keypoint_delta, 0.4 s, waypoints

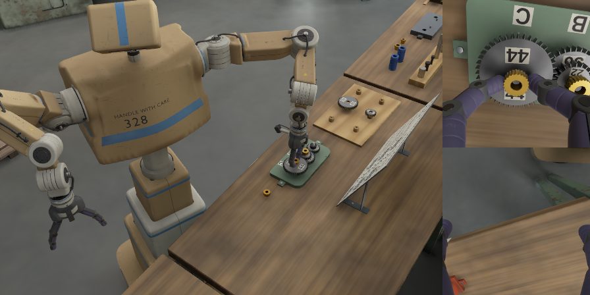R -471 1071 795, 0 100 0, 86 0 50, 126, tips 0 -74 146, 0 74 147. L 194 1240 1208, 0 100 0, 49 0 87, 19, tips 0 18 146, 0 -17 146. Base. Camera 1308, -4 69 72, 100 6 0

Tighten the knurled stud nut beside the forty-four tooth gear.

L500500500504501470494501530t500481491i500526488 B500500500
